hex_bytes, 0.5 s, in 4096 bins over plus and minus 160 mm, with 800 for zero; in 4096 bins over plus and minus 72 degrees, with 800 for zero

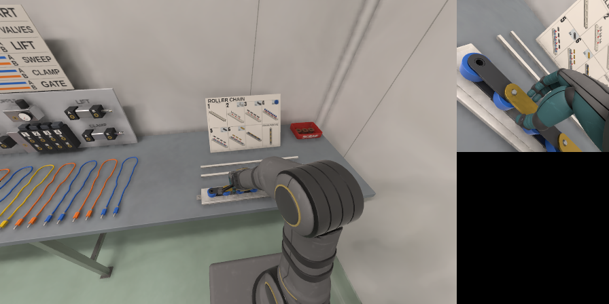R 20 618 436, 0 100 0, -16 0 99, 34, tips 12 16 105, 17 62 105, 3 62 106. Base. Head -8 43. Camera 669, 0 68 73, 100 0 0

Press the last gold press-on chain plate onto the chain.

8007F77C080080080094480080080080180F801800800800800800800800800
